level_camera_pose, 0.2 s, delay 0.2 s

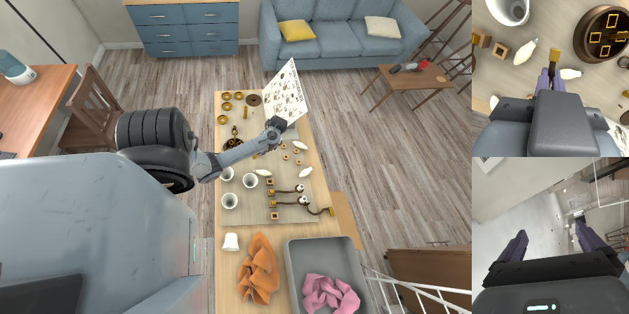R 453 242 -419, 98 -18 3, 16 95 26, 94. L 138 821 442, -19 98 -9, -42 0 91, 11. Base. Head 85 63. Camera 1757, 0 89 45, 100 0 0
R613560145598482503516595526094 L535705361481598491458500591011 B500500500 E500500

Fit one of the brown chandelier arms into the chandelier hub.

L520707381483598488440500580000
